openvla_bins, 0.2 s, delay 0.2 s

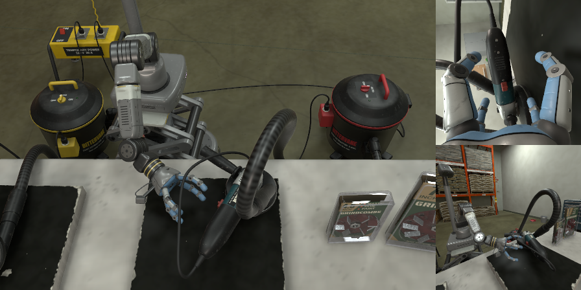R -73 160 1085, 73 64 -23, 42 -16 89, 112, tips 0 -63 123, 63 0 123, 0 63 123, -63 0 123. Camera 1803, -6 -62 -78

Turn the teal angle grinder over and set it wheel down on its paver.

116 117 131 128 128 128 227 128 128 128 128 128 128 128 128 128 128 128 128
